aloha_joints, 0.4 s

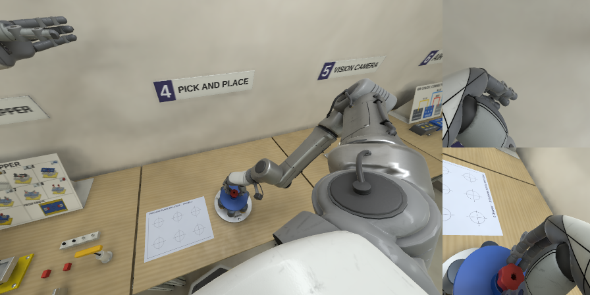R joints 63 79 -127 129 -28 -32 104, 390 -261 118, -1 0 -100, 80 61 -1, 32, tips 14 25 134, 27 73 136, 7 74 135, -11 47 60. L joints 58 47 -20 109 77 -37 99, 694 77 713, -6 -99 9, -100 7 1, 104, tips 9 10 133, 25 -112 135, 7 -113 135, -11 -113 131. Torso joints 899. Camera 125 -40 760, 61 -35 -71, -49 -87 0
[1.011, 0.822, -0.349, 1.901, 1.336, -0.643, 1.725, 1.00, 0.009, 0.010, 0.133, 0.025, -0.112, 0.135, 0.007, -0.113, 0.135, -0.011, -0.113, 0.131, 1.100, 1.383, -2.211, 2.258, -0.486, -0.550, 1.811, 0.31, 0.014, 0.025, 0.134, 0.027, 0.073, 0.136, 0.007, 0.074, 0.135, -0.011, 0.047, 0.060, 0.899]

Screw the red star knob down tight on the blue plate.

[1.009, 0.821, -0.350, 1.901, 1.333, -0.642, 1.725, 1.00, 0.009, 0.010, 0.133, 0.025, -0.112, 0.135, 0.007, -0.113, 0.135, -0.011, -0.113, 0.131, 0.905, 1.188, -2.044, 2.453, -0.136, -1.435, 2.216, 0.17, 0.017, 0.049, 0.128, 0.024, 0.062, 0.133, 0.007, 0.065, 0.132, -0.011, 0.047, 0.060, 0.900]
